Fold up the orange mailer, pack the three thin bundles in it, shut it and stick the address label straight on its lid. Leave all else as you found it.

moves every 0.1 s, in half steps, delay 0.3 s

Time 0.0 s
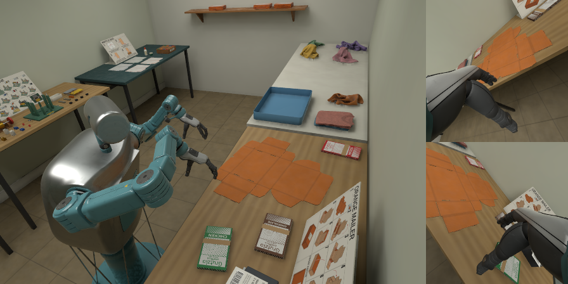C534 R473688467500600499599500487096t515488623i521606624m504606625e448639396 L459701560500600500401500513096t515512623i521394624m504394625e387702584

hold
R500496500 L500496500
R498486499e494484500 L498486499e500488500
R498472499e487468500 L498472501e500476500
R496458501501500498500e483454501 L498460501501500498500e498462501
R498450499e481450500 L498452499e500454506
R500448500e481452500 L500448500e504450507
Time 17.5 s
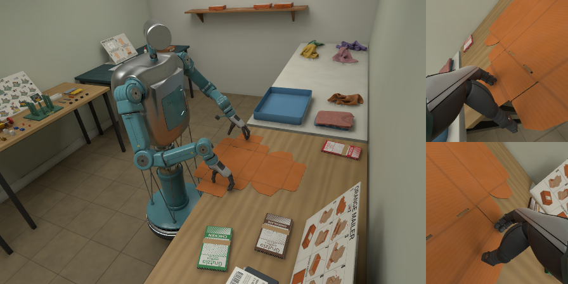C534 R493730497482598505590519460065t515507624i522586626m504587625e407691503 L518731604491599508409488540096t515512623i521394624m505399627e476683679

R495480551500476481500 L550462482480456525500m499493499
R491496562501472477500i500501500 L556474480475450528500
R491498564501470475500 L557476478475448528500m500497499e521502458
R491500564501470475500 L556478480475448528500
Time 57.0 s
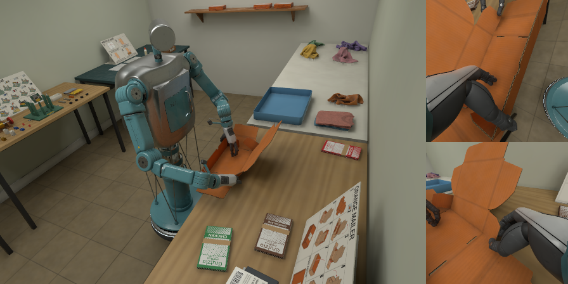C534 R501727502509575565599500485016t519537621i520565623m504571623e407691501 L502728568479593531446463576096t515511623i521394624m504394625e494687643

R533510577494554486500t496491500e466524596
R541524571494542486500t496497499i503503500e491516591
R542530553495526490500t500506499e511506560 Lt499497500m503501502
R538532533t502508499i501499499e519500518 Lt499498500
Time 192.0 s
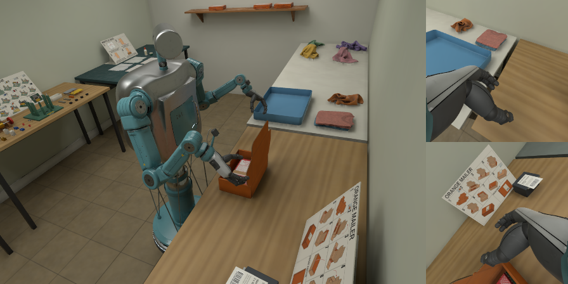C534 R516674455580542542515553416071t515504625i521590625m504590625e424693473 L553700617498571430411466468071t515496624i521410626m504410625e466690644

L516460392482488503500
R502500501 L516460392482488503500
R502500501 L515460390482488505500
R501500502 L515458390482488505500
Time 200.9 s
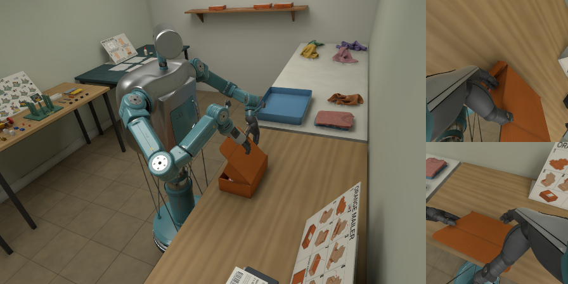C534 R512676509480578559578549462096t515476616i521618617m504619618e454656449 L531701539461525411465407489071t515497624i521410625m504410625e509672645

R516550543496496511500e528490532
R512550514505500512500 Lm500500501
R508542500507502511500
R505524497 Lm501500501
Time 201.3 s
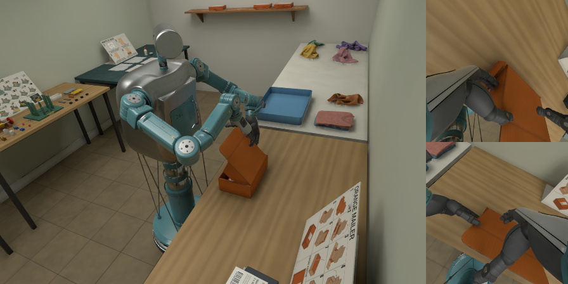C534 R518684528468582548577552462096t515476616i521618617m504619618e467653462 L531701540461525411465407489072t515497624i521410625m504410625e509672645

Lt499498500
Lm501500500
hold
hold
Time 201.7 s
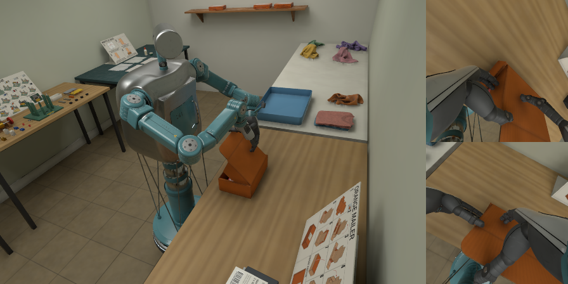C534 R519690529464578550573557464096t515475616i521618617m504619618e467655463 L531701540461525411465407489071t515496624i522410625m504410626e509672645

hold
R499500498m500499500
hold
Lm500500499
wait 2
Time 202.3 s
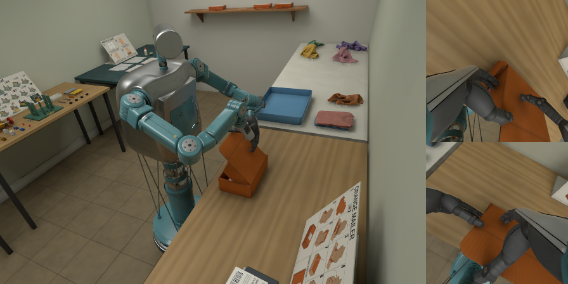C534 R519690528464578550573557464096t515475616i521618617m504619618e467655463 L531701540461525411465407489071t515496624i522410625m504410626e509672645

Li499500500m500501500
L503498509
L515494534
L528494551496506493500
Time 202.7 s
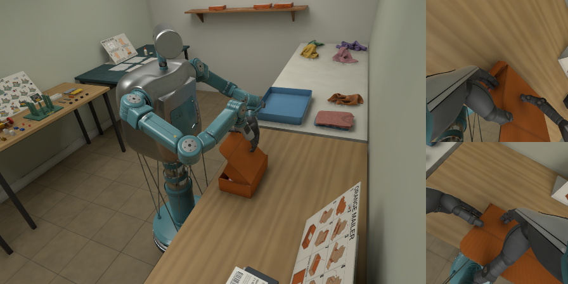C534 R519690528464578550573557463096t515475616i521618617m504619618e467655463 L531701540461525411465407489071t515496624i521410625m504409625e509672645

Rm500501500 L542500555494516479500t500500501
L549506544490526465500t501501500
R500500500 L553512527486532456500
L550516513486536452500
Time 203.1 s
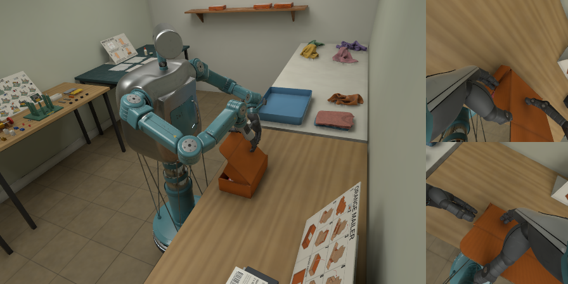C534 R519690529464578550573557463096t515475616i521618617m504619618e467655463 L537700548458526413458409493070t514495624i521410625m504410625e508667651

L550518507485538447500
Rm499499500 L552520501485536447500
L554524494487536448500
L560532476489532448500
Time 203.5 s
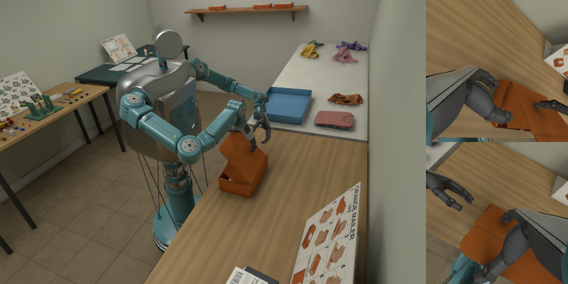C534 R519690528464578550573557463096t515475616i521618617m504620618e467655463 L547703553447534422431429516071t515496624i521410625m504410625e508667651

L565542451492526451500
Rm500499501 L568548429498518458500
L566550415502510465500
L551548409502504471500
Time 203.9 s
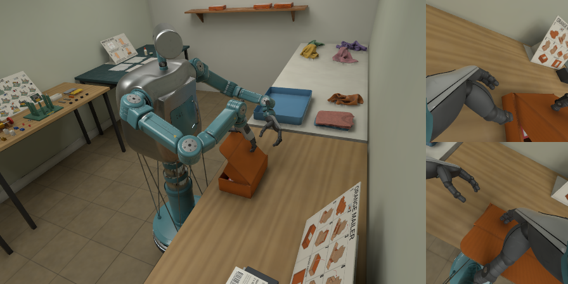C534 R519690529464578550573557463096t515475616i521618617m504619617e467655463 L560710548445547431417459539071t515496624i521410625m504410625e511674639

L524544401503502478500
L494536398503502484500
L464526399
Rm500499500 L450518418
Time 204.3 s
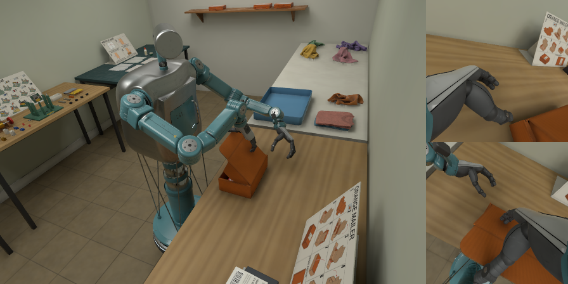C534 R519690528464579550573557463096t515475616i521618617m504619618e467655463 L570722527452559435413478544071t515496624i521410625m504410625e517677617

L448512451
L462506480
L482502497
Rt500499500 L496500501
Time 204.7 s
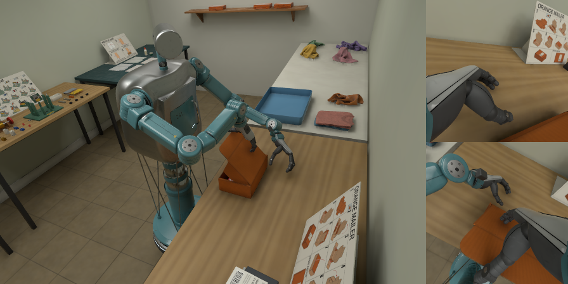C534 R519690528464579550573557463096t515475616i521618617m504619618e467655463 L562725513453560436413479544071t515496624i521410625m504410625e514680607

hold
hold
R496508501491498487500
R493518502482496471500
R491526503478496464500t499501501
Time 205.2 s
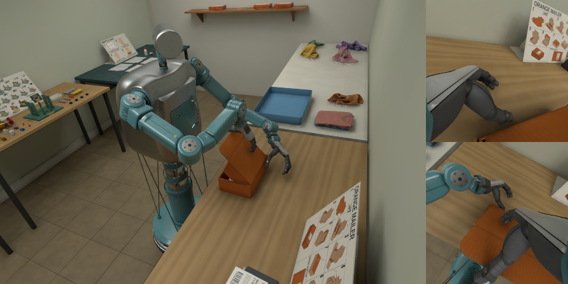C534 R519690528464578550573557463096t515475616i521618617m504619618e467655463 L559726512453561435412479544071t515496624i521410625m504410625e513681608

R491530503478498464500
R493534502476500461500m500501500
R498538499477500459500 Lt500502500
R506540494480500463500t497502501e488518498
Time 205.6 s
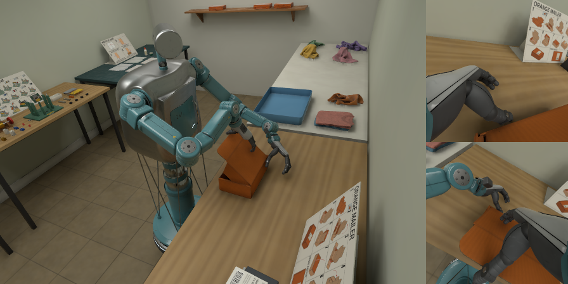C534 R518694529479590539584537460096t516474616i521618617m504618618e464657461 L559725512453561435412479544071t515496624i521410625m504410625e513681608

R518542489481502465500t497503501e490516499 Lt500508499
R528542483485502468500t496504501 Lt500512499
R533538481485502468500 Lt499517499
R530520484481502459500t499503501 Lt499518498
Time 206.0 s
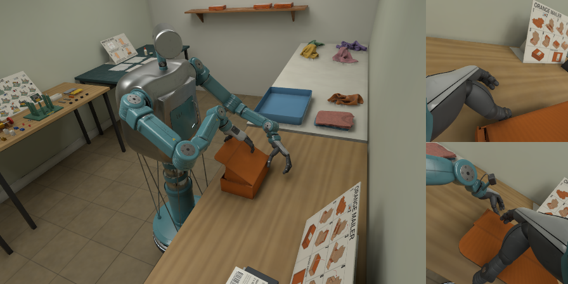C534 R517703529507597524590504457096t516473615i521618617m504619618e462661461 L561725512454560435412480544059t516485625i521410625m504410625e514681608

R525502487479500452500 Lt499515498
R515496492485500466500 Lt500512498
R507498496494500486500t502502501
Rt502502501 Lt502507499
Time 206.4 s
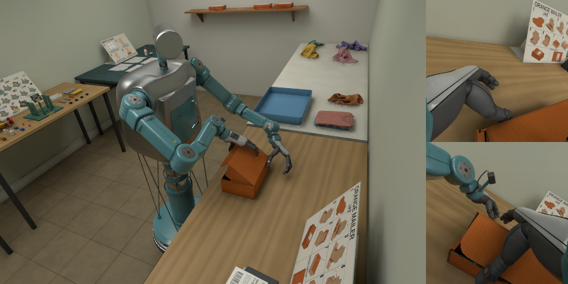C534 R524707525533594511587474458096t512475616i521618617m504619618e459665462 L560725512453560436413479544072t514497624i521410625m504410625e513681608

Rt503502501 Lt502505499
R502500501501500502500e504492499 L499498502500498500500t503504499
R495502503510500522500e506486494 L517484513500496500500t503503499
R486502504519498541500t503501501 L534464527500494500500t502502499
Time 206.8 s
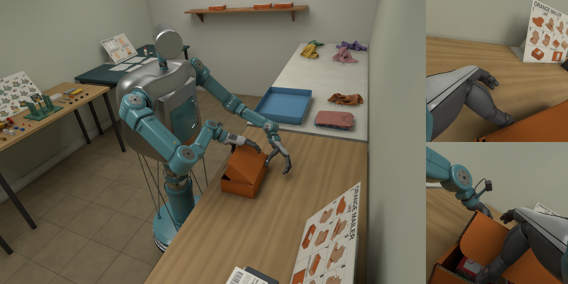C534 R525707525539592509585468459096t513476616i521618617m504619618e459666462 L560725512453561435413479544076t514501624i521410625m504410625e513681608

R479490508519498546500 L527450535t500499500e517482541
R476478509517498539500 L503446537500498500500t499495501
R481466507517498534500t500501500e512474493 L479444533t499494501
R489462503517500534500t499501500e514470494 L463446531
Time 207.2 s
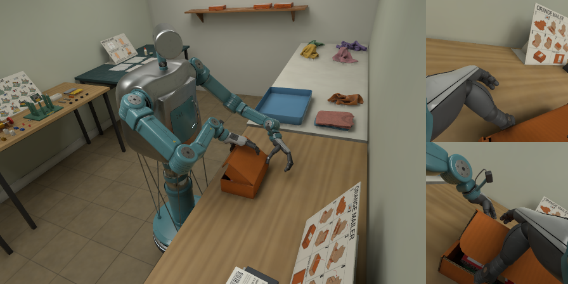C534 R522707526520596518590489458096t517476616i521618617m504619618e460663460 L564720516455560434411479541078t516503623i521410625m504410625e515679613

R506470494521502540500 L454450526
R523480486524502545500t499499500 L451456523
R531496482517500532500t499499500m500499500 L456474520
R527512485t499499500 L464494516
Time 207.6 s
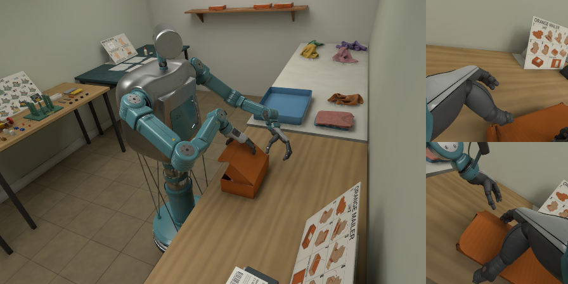C534 R518700527491594532588523459096t516477616i521618617m504620618e462658459 L558707524456561434411480541072t515497624i521410625m504410625e514677625

R522526488493500488500 L474506511
R517532491484500470500 L486508506
R515526492477500458500 L491510503
R512516493473500450500t499501500 L491512503
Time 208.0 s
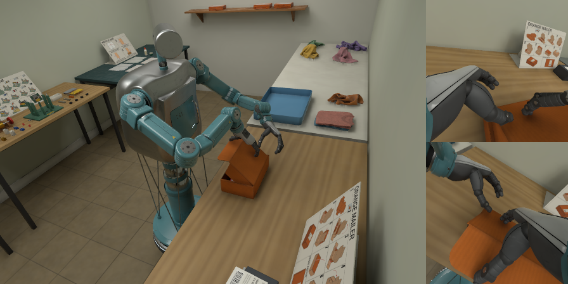C534 R523700525478590539584537461096t516475616i521618617m504619618e464657460 L550704527456561434411480541072t515497624i521410625m504410625e511677631

R507504496473500444500e485518495 L491512503
R503498497476500442500 L491512503
R498500499478500443500 L491516503
R493504502478498443500e479532506 L488520505497500495500t497503500
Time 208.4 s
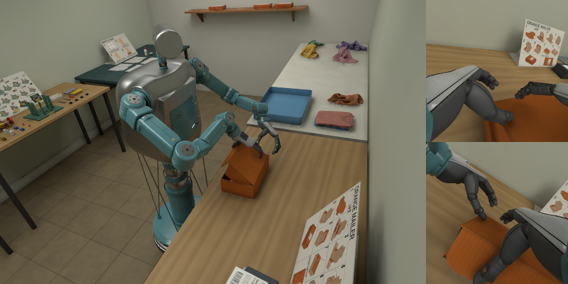C534 R527705523508597523591503458096t516474616i521618617m504619618e461661459 L548706528456560434411479541070t516495624i521410625m504410625e510678632

R486512504481498446500t498502500 L484522505491500481500
R481518507485498454500 L479522506487500469500
R488514505492498470500 L482520505491500476500t494504500
R498504501 Lt493504500
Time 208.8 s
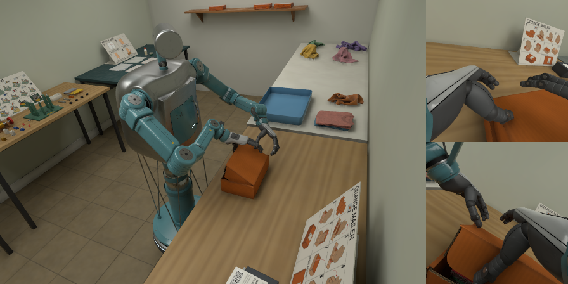C534 R526705523550586507582456463096t516475615i521618617m504619618e456667460 L546709529459561432410486541070t518495624i521410625m504410625e507679635

Lt493506500
Rt500501501 Lt492506500
R501494496 L496510499499500498500t492506499
R482480490502502507500 L494514500494500486500t491507499
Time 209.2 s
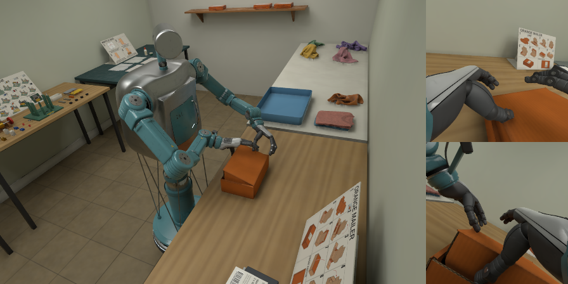C534 R525707524560580504576445466096t515475615i521618617m504619618e454671462 L545710530465561429409496542069t518494625i521410625m504410625e504681637

R463466478505504516500t499501501e493478469 L491518501489500474500
R446466450511504533500e478462441 L489518501487500467500t491506499
R440474429515504546500e461452421 L491516503485500466500
R443482426515502546500t500499500e456450426 L493514504488500471500
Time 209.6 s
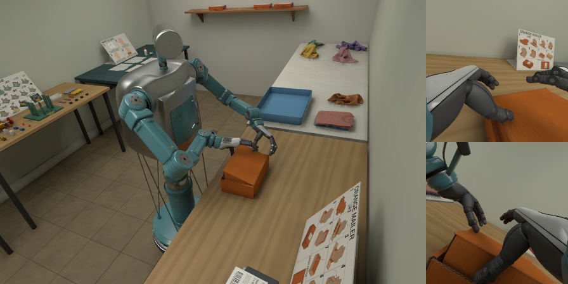C534 R521704522556583505578449464096t515476616i521618617m504619618e453669458 L544711530470561427409506542072t515497625i521410625m504410625e501682638

R455486442514502538500e461454442 L495510503491500476500t496502499
R475492467508500523500t501499499e476472468 L497500503
R491496487 L498488501t496500498
L498462501
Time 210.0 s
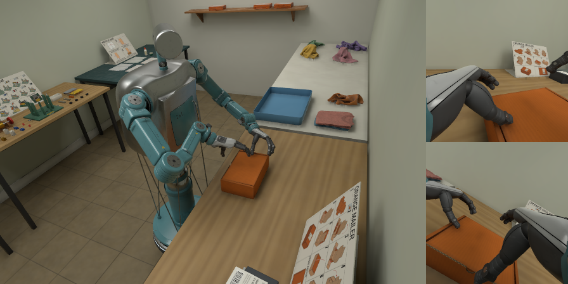C534 R509700509532594513588476459096t515476616i521618617m504619618e444659444 L543713530481559422412526540074t513499625i521410625m504410625e496683640

L498444501t500499499
L498460501500500500500t504498501
L498484499t504497501
Lt504498501
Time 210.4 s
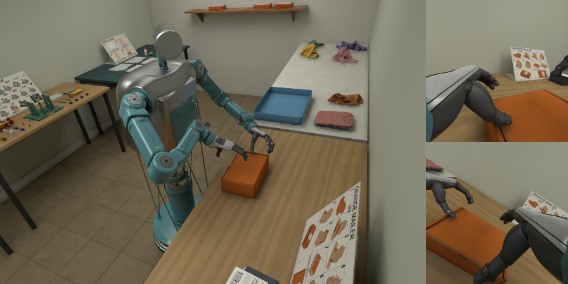C534 R507699507525596515589483459096t516475616i521618617m504619618e443658442 L543707530483559421413529540074t510499623i521410625m504410625e494684641

hold
hold
hold
hold
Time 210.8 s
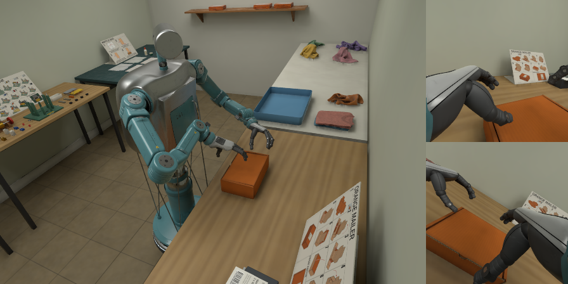C534 R507699507525596515589483459096t516475616i521618617m504619618e443658442 L542704530483559421413529540072t515497624i521410625m504410625e494684641

L501500498
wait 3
R491506462489480507500t500504503i500494504m500495504 Lt500494500i500505500m500505500
R482510423477460514500t500511507i500489507m500489507
R475510403471450518500t500511507i500488507m500488507e428418436 Lm500505500
R475510403471448518500t500509505i500487506m500487505e430420449 Lt500495500i501505500m500505500
